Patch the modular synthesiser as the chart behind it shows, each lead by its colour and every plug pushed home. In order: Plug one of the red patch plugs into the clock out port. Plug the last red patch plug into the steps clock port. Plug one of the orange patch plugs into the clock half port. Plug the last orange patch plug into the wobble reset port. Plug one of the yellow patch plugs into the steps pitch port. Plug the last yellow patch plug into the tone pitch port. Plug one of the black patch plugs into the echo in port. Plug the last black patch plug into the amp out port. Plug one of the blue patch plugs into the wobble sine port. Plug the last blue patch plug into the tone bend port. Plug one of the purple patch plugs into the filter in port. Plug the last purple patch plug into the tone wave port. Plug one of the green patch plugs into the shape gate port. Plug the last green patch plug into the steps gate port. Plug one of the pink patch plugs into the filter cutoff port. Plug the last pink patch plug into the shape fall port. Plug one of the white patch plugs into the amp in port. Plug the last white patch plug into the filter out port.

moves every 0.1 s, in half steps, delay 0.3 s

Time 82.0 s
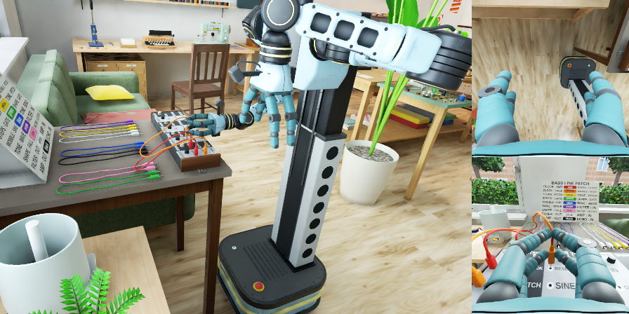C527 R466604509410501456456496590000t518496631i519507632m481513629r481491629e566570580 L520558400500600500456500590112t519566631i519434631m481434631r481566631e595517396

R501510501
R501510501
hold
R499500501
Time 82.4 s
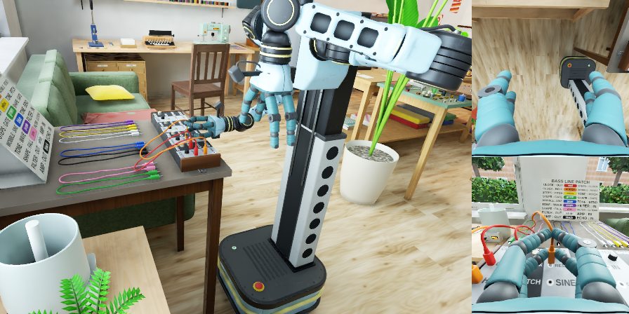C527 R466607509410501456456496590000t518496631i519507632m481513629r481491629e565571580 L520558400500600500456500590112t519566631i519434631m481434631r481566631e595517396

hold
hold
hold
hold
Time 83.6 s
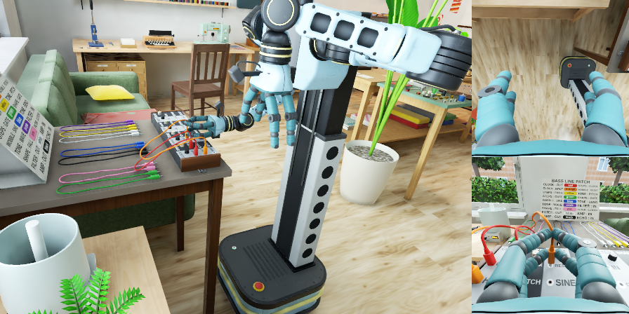C527 R466606509410502456456496590000t518496631i519507632m481513630r481491629e565571580 L520558400500600500456500590112t519566631i519434631m481434631r481566631e595517396

R499512501
hold
hold
hold
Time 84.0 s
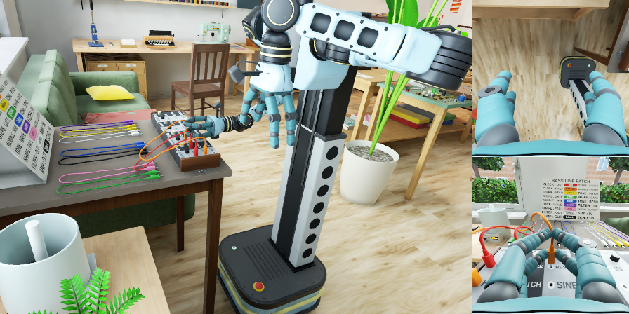C527 R465607508410502456456496590000t518496631i519507632m481513630r481491629e564572579 L520558400500600500456500590112t519566631i519434631m481434631r481566631e595517396

hold
R500504503
R502504504
R504506504
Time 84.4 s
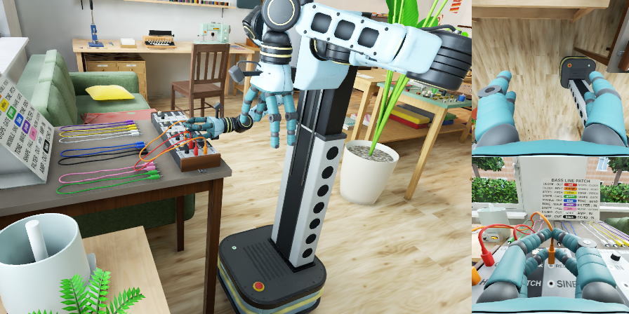C527 R465607508410501456456496590000t518496631i519507632m481513630r481491629e564572579 L520558400500600500456500590112t519566631i519434631m481434631r481566631e595517396

R504510504
R503514503
hold
hold
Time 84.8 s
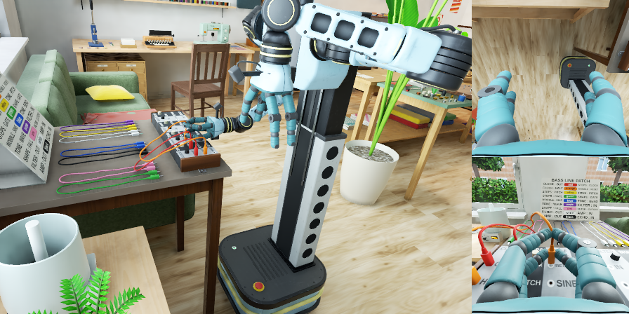C527 R465607508410501456456496590000t518496631i519507632m481513630r481491629e564572579 L520558400500600500456500590112t519566631i519434631m481434631r481566631e595517396

hold
R497506500
R494506500t500518491i500474485m500478490r500520490
R494508500t500514493i500479489m500484493r500515493
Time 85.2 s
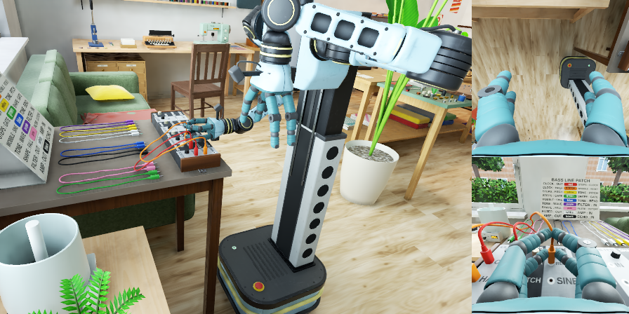C527 R466608508410501456456496590000t519496631i519507632m481513630r481491629e564572579 L520558400500600500456500590112t519566631i519434631m481434631r481566631e595517396

Rt500512494i500483491m500487495r500511495
Rt500510496i500485494m500490497r500508497
R499506501t500508497i500487495m500492498r500506498
Ri500489495m500494498r500505498
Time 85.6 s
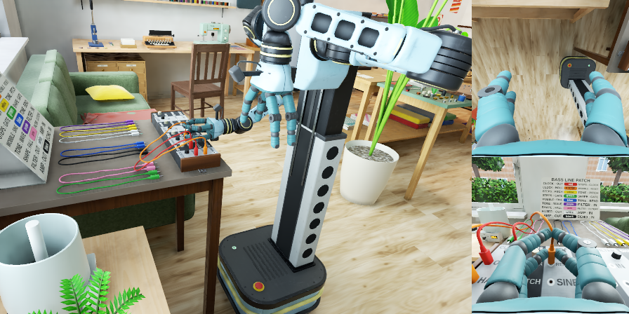C527 R465609508410501456456496590000t518496631i519508632m481513630r481491630e563573579 L521558400500600500456500590112t519566631i519434631m481434631r481566631e595517396

Rt500507496i500490495r500504498
Rt500516491i500476487m500481491r500518491
Rt500528481i500460469m500464476r500535476
Rt500537468i500450447m500453456r500546456
R499506501t500537467i500451446m500453455r500545455
R499510501i500451446
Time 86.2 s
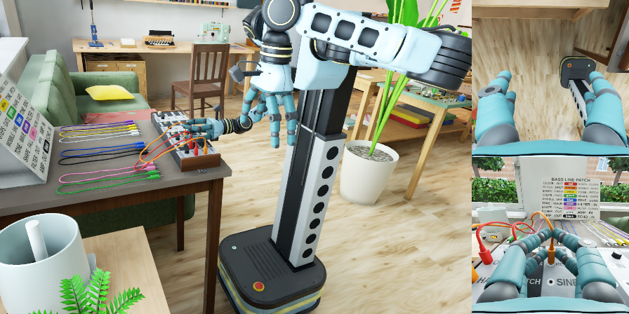C527 R465609508410501456456496590000t519496632i519508632m481513630r481490630e563573579 L521558400500600500456500590112t519566631i519434631m481434631r481566631e595517396

R500516503
R500520503t500535469
R500526503
R499526501
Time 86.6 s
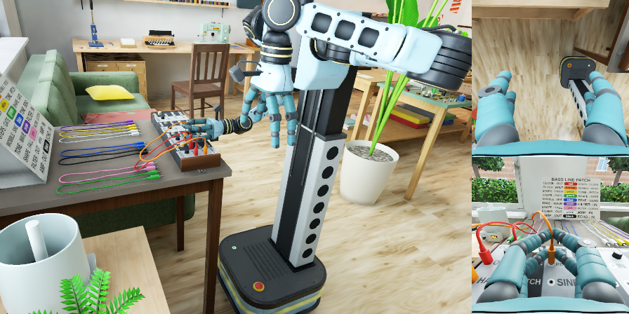C527 R465609508410501456456496590000t519499630i519507632m481512630r481491629e563573579 L521557400500600500456500590112t519566631i519434631m481434631r481566631e595517396

hold
hold
hold
hold
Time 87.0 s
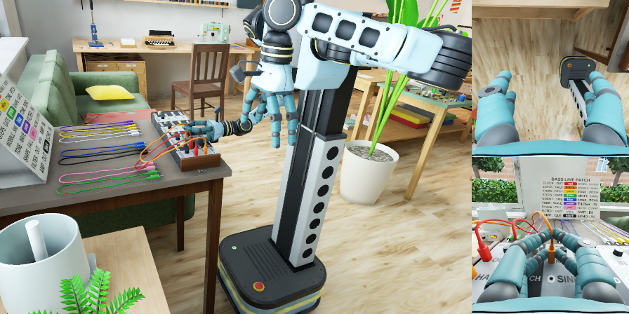C527 R465610508410500456456496590000t519499630i519507632m481512630r481491629e562574579 L521557401499600500456500590112t519566631i519434631m481434631r481566631e595517396

R499514501t500532474i500453453m500456461r500542461
R500512503501500499500t500515489i500469478m500470482r500527482
R500508503t500494499i500497496m500494498r500503498
R503506503t500485501i500509499m500504501r500492501
R504504504t500486501i500512500m500505501r500492501
R507496504t500490501i500513501r500492501
R512472508499498499500t500497500i500507500r500496501
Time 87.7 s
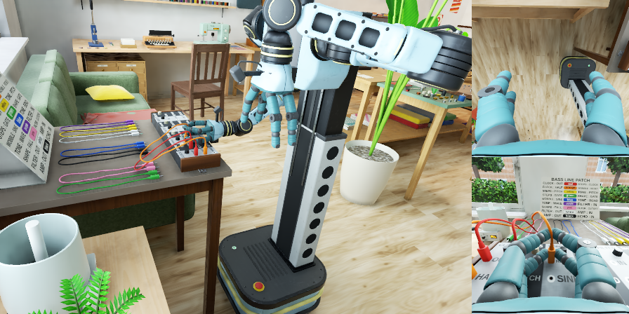C527 R465610508410500456456496590000t519496630i519506631m481513630r481490630e562574579 L521558400500600500456500590112t519566631i519434631m481434631r481566631e595517396

R516446512499494499500i500501500m500501500r500500501
R504414520498482496500t500501500i500498500
R485394527501470493500m500499500
R452402540514462491500
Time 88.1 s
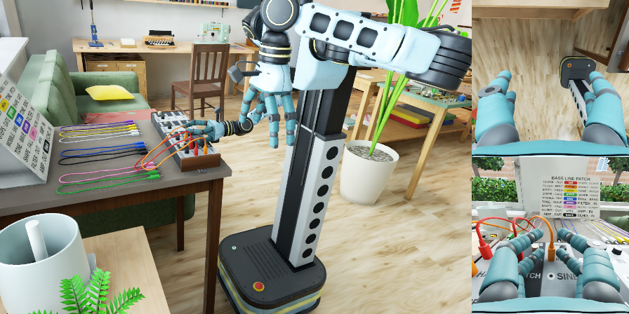C527 R466610508410501456456496590020t519482631i519519631m481517631r481482631e563573580 L520558400500600500456500590112t519566631i519434631m481434631r481566631e595517396

R425426551529460492500
R407454559546462491500
R400474560559466489500r500502499
R399484559569472488500t500505498i500492497m500492497r500510496e371526560
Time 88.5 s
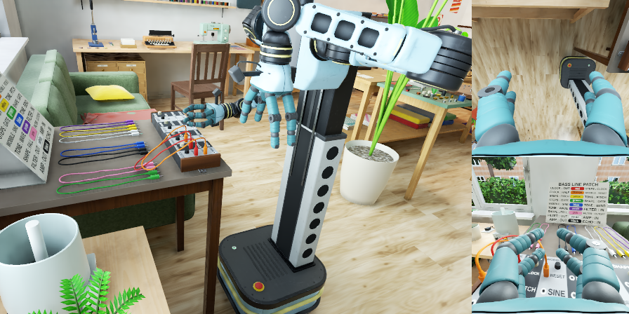C527 R464595512417506444444497583017t519483631i519517631m481517631r481483631e564568591 L520558400500600500456500590112t519566631i519434631m481434631r481566631e595517396

R402492556573478486500t500502500i500498500m500499500r500501499
R403496554576486483500t500507498i500489496m500489496r500511496
R404500553573496480500t500498501i500502501m500502501r500497501
R404504553568510473500i500503502r500496502
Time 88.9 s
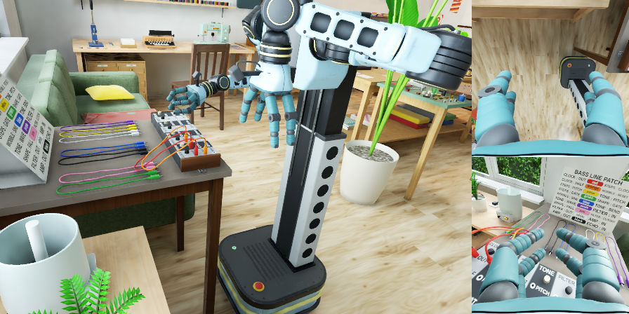C527 R449589521432529433427478565015t519484630i519516630m481515630r481486630e547571604 L520557400500600500456500590112t519566631i519434631m481434631r481566631e595517396

R404508553560524468500t500497501
R404514556550538461500
R406520554538548456500m500502501
R411526551527556451500
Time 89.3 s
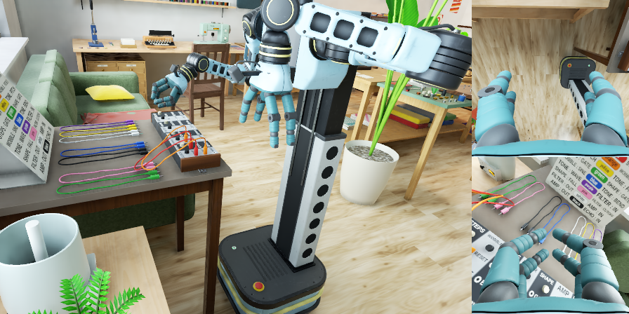C527 R432590529440561448420463548010t519486630i519512630m481512630r481488630e520575608 L520558400500600500456500590112t519566631i519434631m481434631r481566631e595517396

R418534547518560446500
R431542539511560442500
R443550535508558439500
R456554527503556438500
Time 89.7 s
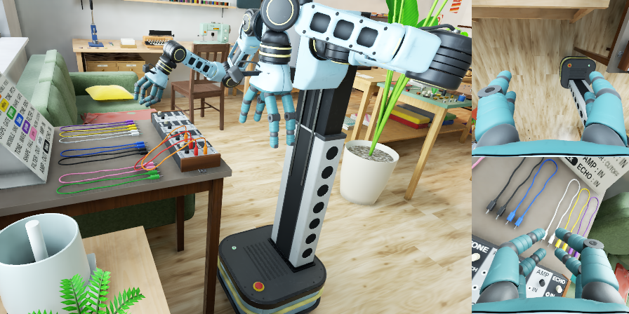C527 R416594539450584480425469558013t519485631i519515631m481515631r481485631e497575598 L520558400500600500456500590112t519566631i519434631m481434631r481566631e595517396

R463554523501552441500
R471554519498538458500
R477550516498522476500
R488538513
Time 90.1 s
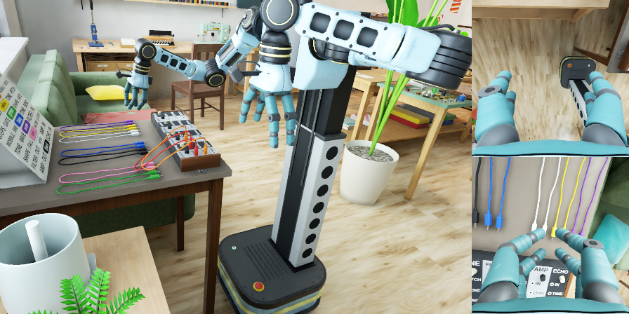C527 R405602546478598498441489580013t519485631i519515631m481515631r481485631e481572584 L520558400500600500456500590112t519566631i519434631m481434631r481566631e595517396

hold
hold
hold
hold
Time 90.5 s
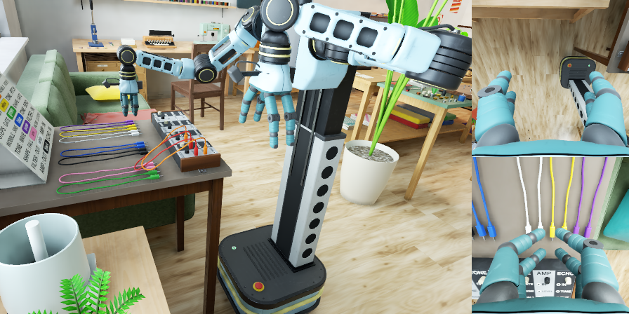C527 R401610549498600499455500589013t519485631i519515631m481515631r481485631e473567576 L520558400500600500456500590112t519566631i519434631m481434631r481566631e595517396

hold
hold
hold
R503500500
hold
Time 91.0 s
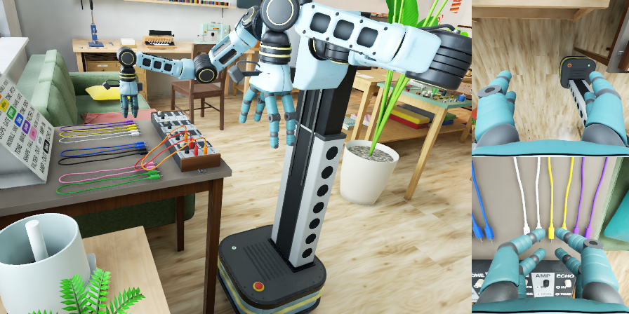C527 R401611549498600499455500589013t519485631i519515631m481515631r481485631e474567576 L520558400500600500456500590112t519566631i519434631m481434631r481566631e595517396

hold
R496518499
R490538496
R486552495501500499500
R486556495
R489554498
R494550500
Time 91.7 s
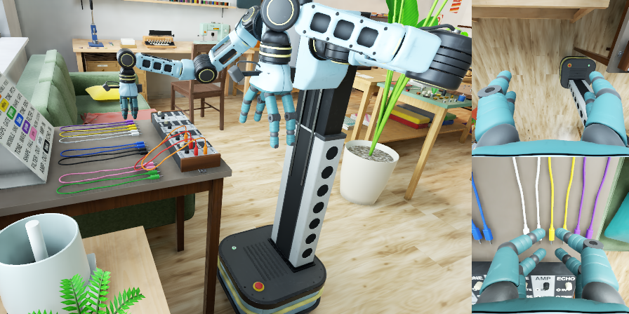C527 R400614549498600499455500589013t519485631i519515631m481515631r481485631e473567575 L520558400500600500456500590112t519566631i519434631m481434631r481566631e595517396

R499546501
R501542501t500504501i500494500m500495500r500505500
R501530501
R501520501t500504500i500494500m500495500r500505500
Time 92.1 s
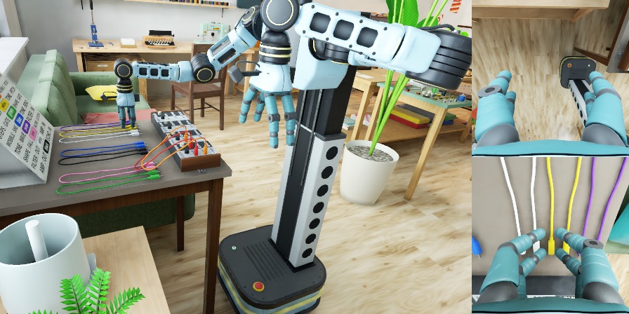C527 R398623548499600499455500589013t519485631i519515631m481515631r481485631e472566572 L520558400500600500456500590112t519566631i519434631m481434631r481566631e595517396

Rt500506500i500494500m500495500r500505500
Rt500506500i500494500m500494500r500505500
Rt500505500i500494500r500505500
Rt500506499i500493499m500499499r500501499
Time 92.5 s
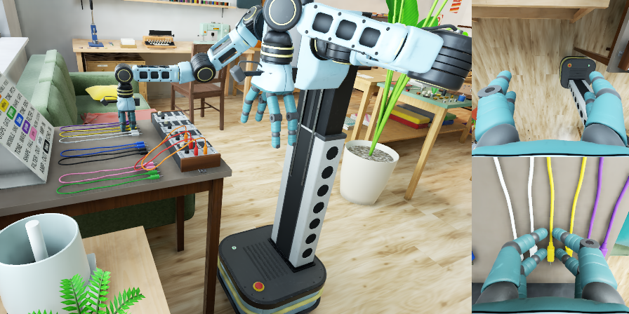C527 R398627548498600500455500589004t519489631i519510631m481514631r481487631e471565570 L521558400499600500456500590112t519566631i519434631m481434631r481566631e595517396

Rt500507499i500493499
Rt500507497i500491496m500491497r500508497
Rt500514492i500479488m500479491r500520491
R502520504t500521487i500469479m500470483r500530483
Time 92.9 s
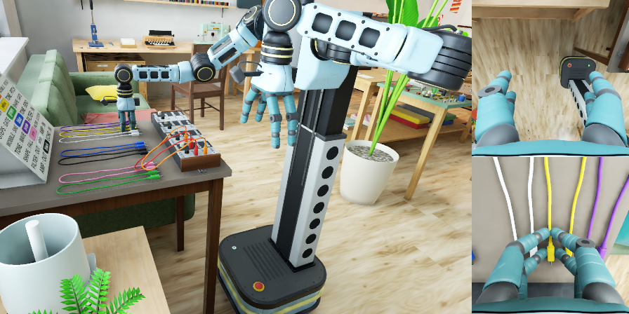C527 R398627548498600500455499589000t519492632i519507632m481514632r481488632e471565570 L521558400500600500456500590112t519566631i519434631m481434631r481566631e595517396

R503508503t500523486i500466477m500468481r500531481
R501494501t500522487i500467478
R501474501
R504456501
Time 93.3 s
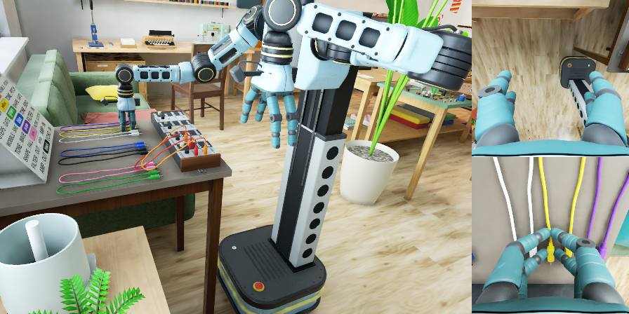C527 R398627548497600499455499589000t519493631i519506632m481512631r481490631e472565571 L521558400499600500456500590112t519566631i519434631m481434631r481566631e595517396

R503456503
R506474503
hold
hold
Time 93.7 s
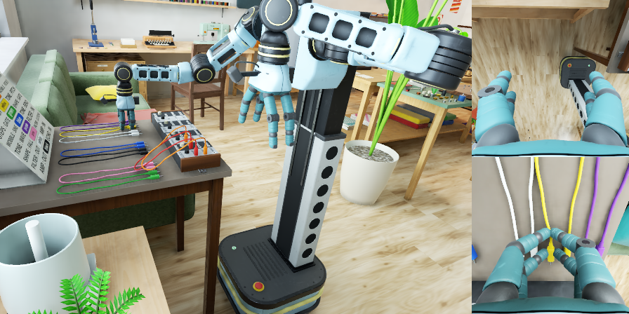C527 R398624548498600499455500589000t519493631i519506632m481511631r481490631e472566572 L520558400500600500456500590112t519566631i519434631m481434631r481566631e595517396

hold
R501474501
R506448500499500504500
R522418491491500516500e524520536
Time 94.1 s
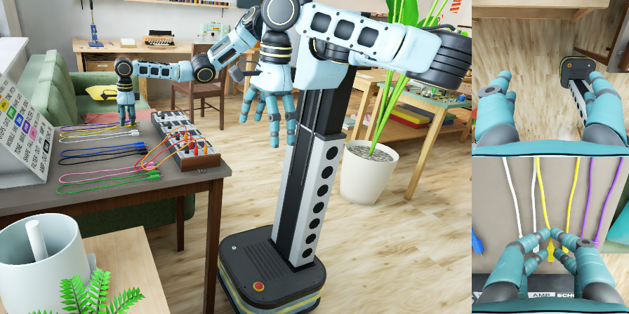C527 R398621548498600499455500589000t519494631i519506632m481511631r481490631e472566572 L520557400500600500456500590112t519566631i519434631m481434631r481566631e595517396

R545404479483500530500e554542553
R565400468473500543500e583558563
R579408462466498551500
R586424460461498554500
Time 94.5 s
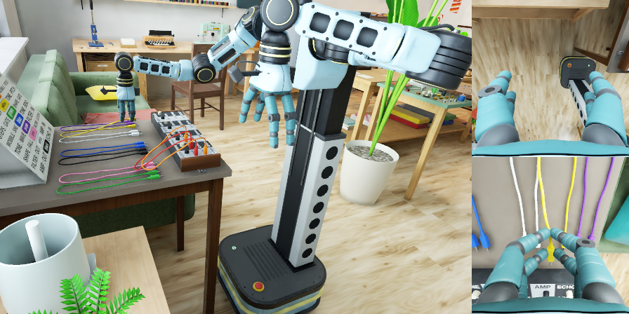C527 R399614547495600498455500589000t519494631i519506632m481511631r481490631e473567574 L520558400500600500456500590112t519566631i519434631m481434631r481566631e595517396

R589438460458494554500
R589452460457492553500
R589462460455488551500
R589472460452486551500
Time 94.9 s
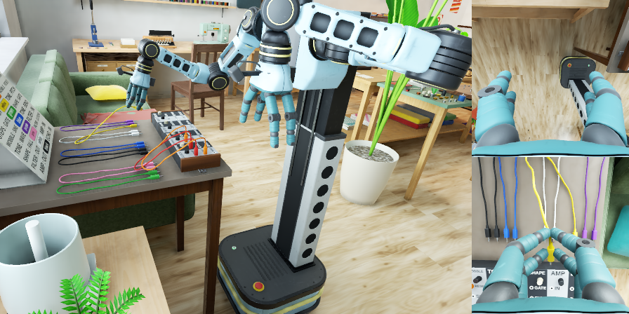C527 R410598541469593482454502589000t519494631i519506632m481511631r481490631e489577585 L520557400500600500456500590112t519566631i519434631m481434631r481566631e595517396

R589478460452482551500
R589484460454480553500
R590488458457478555500
R595492454458480557500e624440561
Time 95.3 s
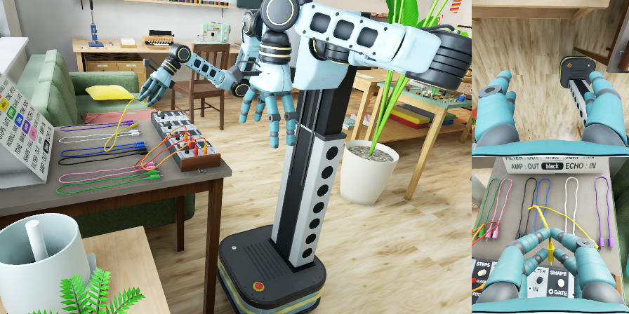C527 R424591533445572458447509584000t519494631i519506632m481511631r481490631e514583590 L520558400500600500456500590112t519566631i519434631m481434631r481566631e595517396

R600496451461484559500e582426585
R607500447464492559500
R615506443470502556500
R618510440479516543500
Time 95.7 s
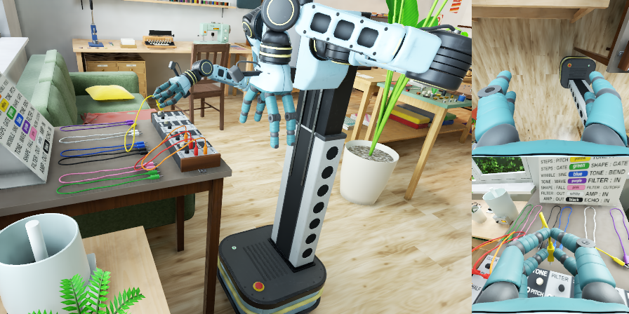C527 R438588525435540436434511574000t519494631i519506632m481511631r481490631e541579596 L520558400500600500456500590112t519566631i519434631m481434631r481566631e595517396

R618512435488528527500
R612512429493536513500
R605518428497540506500
R588542437500536503500
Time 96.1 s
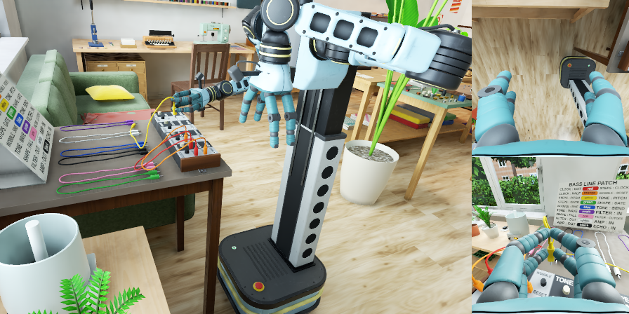C527 R456588515427506431431502573000t519494631i519506632m481511631r481490631e550569605 L520558401500600500456500590112t519566631i519434631m481434631r481566631e595517396

R570568451500530500500
R544580470500518500500
R522574485
R507550496
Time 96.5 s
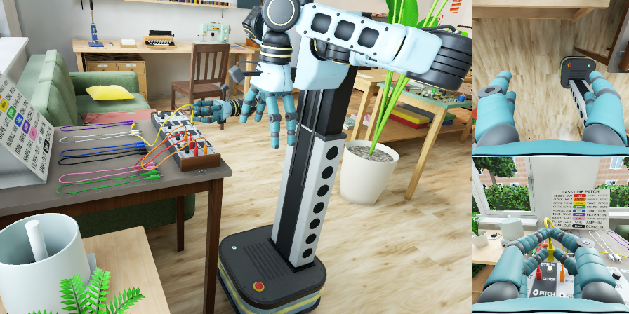C527 R474591504414500449449500586000t519494631i519506632m481511631r481490631e568566587 L521558400500600500456500590112t519566631i519434631m481434631r481566631e595517396

hold
hold
hold
hold
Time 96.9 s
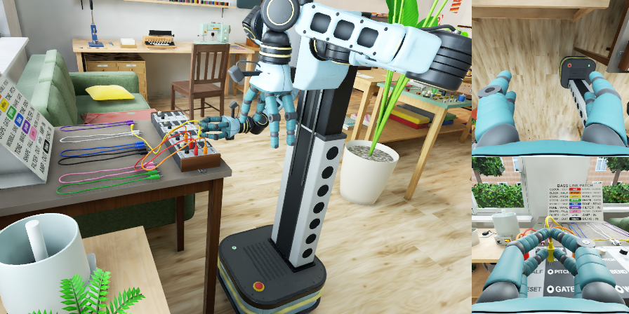C527 R479603500410499457457500590000t519494631i519506632m481511631r481490631e567569580 L520558400500600500457500590112t519566631i519434631m481434631r481566631e595517396

hold
hold
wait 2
R500500503
hold
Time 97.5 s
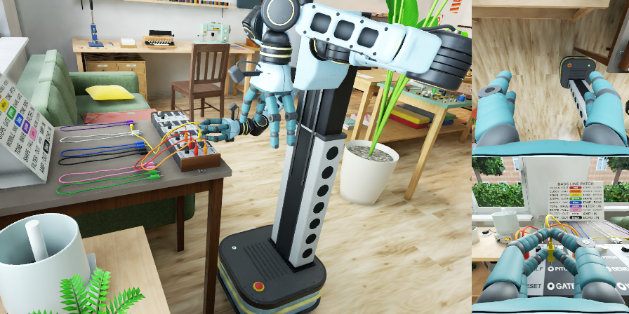C527 R479604500410500456456500590000t519494631i519506632m481511631r481490631e567569580 L520558400500600500456500590112t519566631i519434631m481434631r481566631e595517396

hold
R500502503499500501500
R502506504497500503500
R503510503495500506500
R502514504
R503516503
R500514503
R501514501
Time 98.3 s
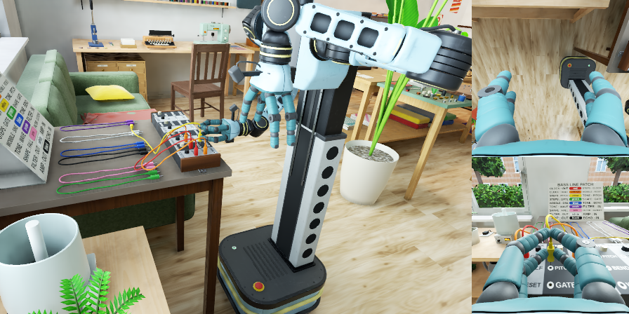C527 R479605500410498456456500590000t519494631i519506632m481511631r481490631e566570581 L520558400500600500456500590112t519566631i519434631m481434631r481566631e595517396

R500514503
R500512503
hold
hold
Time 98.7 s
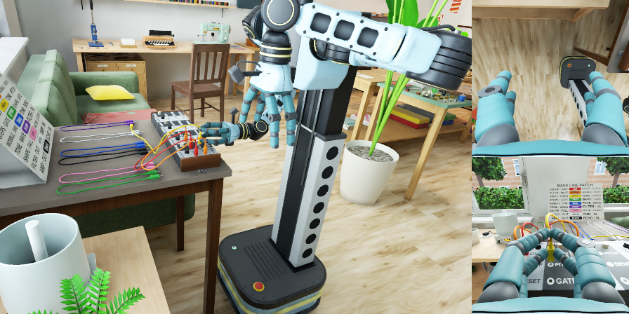C527 R480608500410496456456501590000t519494631i519506632m481511631r481490631e564572581 L520558400500600500456500590112t519566631i519434631m481434631r481566631e595517396

hold
R497506500t500519489i500470481m500472484r500528484
R493506499t500515492i500476486m500478489r500522489
Rt500512494i500480490m500483492r500517492
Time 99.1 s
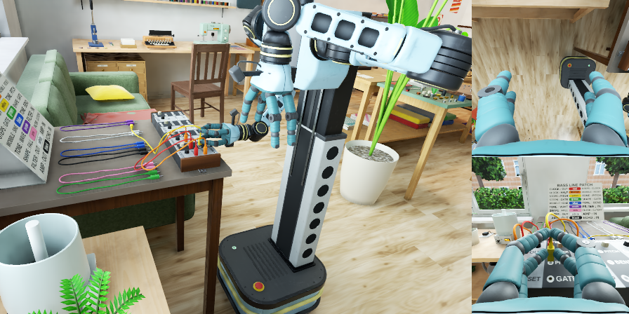C527 R480608500410496456456501590000t519494631i519506632m481511631r481490631e563572581 L521558400500600500456500590112t519566631i519434631m481434631r481566631e595517396

Rt500510495i500484492m500486494r500514494
Rt500509497i500486494m500488496r500512496
Rt500508497i500488494m500490496r500510496
Rt500507497i500489495m500491497r500509497
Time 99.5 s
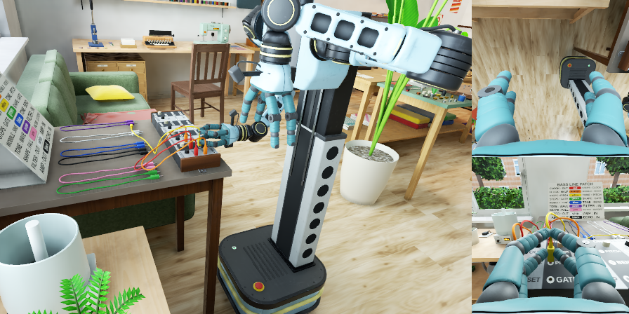C527 R479609500410496456456501590000t519493631i519507632m481512631r481489631e563573580 L520558400500600500456500590112t519566631i519434631m481434631r481566631e595517396

Rt500506497i500490495m500492497r500508497
Rt500508497i500486494m500488496r500511496
Rt500520489i500470481m500472484r500528484
Rt500531478i500456461m500457466r500543465
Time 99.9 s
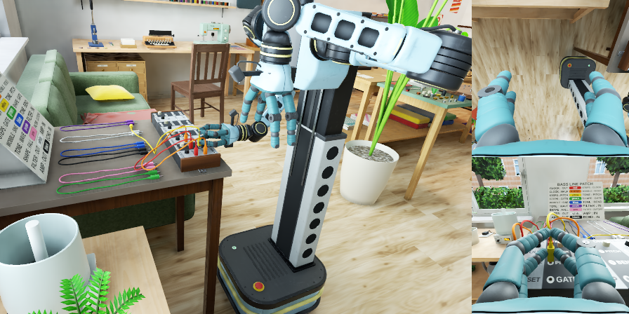C527 R479609500410497456456501590000t519493632i519507632m481512631r481489631e563573580 L521558400500600500456500590112t519566631i519434631m481434631r481566631e595517396

R497504500t500537469i500451445m500451451r500549450
R497506500
R499510501
R499514501m500452451
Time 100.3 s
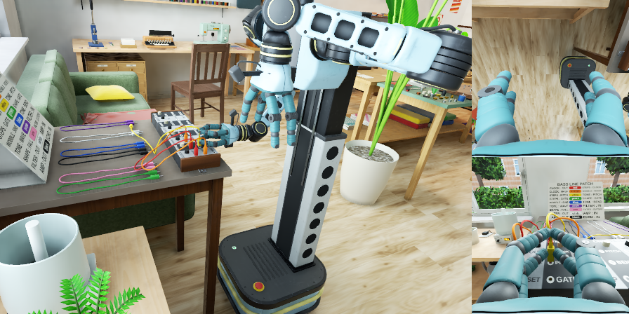C527 R479609500410497456456501590000t519494631i519506632m481511631r481490631e563573580 L521558400500600500456500590112t519566631i519434631m481434631r481566631e595517396

R499518501
R497520500
R499522501
R497524500
